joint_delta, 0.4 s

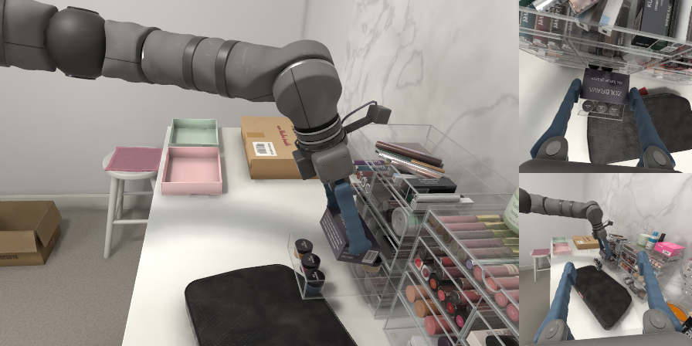R joints -26 64 17 128 138 -27 104, 475 -264 316, 66 74 -7, 73 -62 29, 124. L joints 78 9 -78 53 -143 83 9, 762 35 164, 40 -9 -91, -23 -97 0, 96. Camera 434 -347 515, 35 80 -50, 93 -36 7

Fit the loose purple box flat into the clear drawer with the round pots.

R501500500500500500500500 L487492500486497484503498
